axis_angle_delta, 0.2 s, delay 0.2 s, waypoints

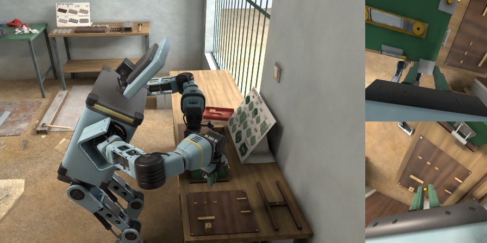R 491 -312 172, 0 0 -100, 67 74 0, 13. L 423 -88 163, 0 0 -100, 7 -100 0, 37. Base. Camera 352 -1317 1089, 1 85 -52, 100 -2 0

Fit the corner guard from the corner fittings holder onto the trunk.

right position: -0.1 0.0 0.1; gripper: 0.0
left position: -0.2 -1.3 -0.8; rotation: 0.00 0.00 -1.00 1.5; gripper: 2.7
base: 0.0 0.0 0.0
